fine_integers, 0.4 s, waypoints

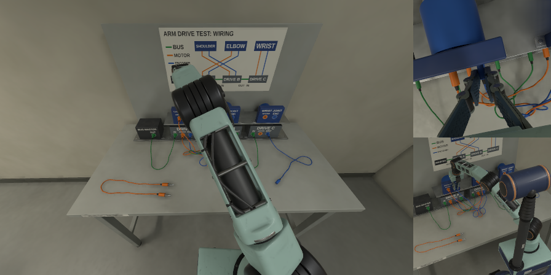R 680 269 193, 28 1 -96, 7 -100 1, 12. Base. Camera 3 139 663, 74 3 -67, 4 -100 0
68038,26918,19278,-31051,-1087,-4505,1154,0,0,0

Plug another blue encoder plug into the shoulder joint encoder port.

68047,26915,19326,-30968,-1058,-4527,2175,16,-5,3
